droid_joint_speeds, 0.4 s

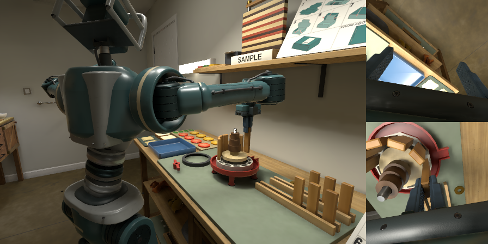R joints 96 46 -94 77 -87 91 -28, 547 -300 236, 0 0 -100, 86 -51 0, 11. L joints 145 84 -116 125 -69 110 -137, 302 359 353, 0 0 -100, 0 100 0, 110. Torso joints 489. Base. Camera -351 -561 461, 80 56 -20, 57 -82 -2

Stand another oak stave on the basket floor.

[-0.05, -0.01, -0.01, -0.01, -0.02, -0.06, 0.00, 1.00, 0.00, 0.00, 0.00, 0.00, 0.00, 0.00, 0.00, 0.00, 0.000, 0.000, 0.000, 0.000]
